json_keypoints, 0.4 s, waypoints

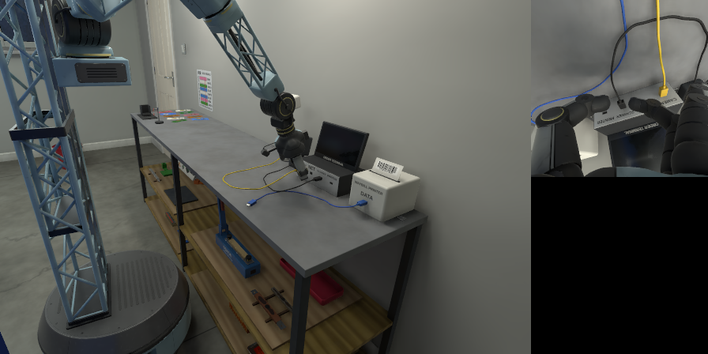R 673 -389 87, 42 11 -90, 20 96 21, 28, tips 0 -27 158, 30 117 164, 0 24 160, -30 125 157. Camera 109 -1228 480, 42 82 -38, 90 -44 2
{"arm": {"points": [622.4, -401.9, 194.7, 668.3, -411.9, 81.7, 678.0, -366.3, 91.7], "thumb": [0.0, -26.7, 157.8], "index": [30.3, 117.1, 163.5], "middle": [0.0, 24.3, 159.8], "ring": [-30.3, 124.7, 157.0]}}

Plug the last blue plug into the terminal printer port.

{"arm": {"points": [614.6, -396.3, 194.8, 658.7, -411.4, 81.7, 672.9, -367.3, 91.2], "thumb": [0.0, -26.3, 157.8], "index": [30.3, 121.3, 159.5], "middle": [0.0, 24.8, 159.8], "ring": [-30.3, 125.0, 157.1]}}
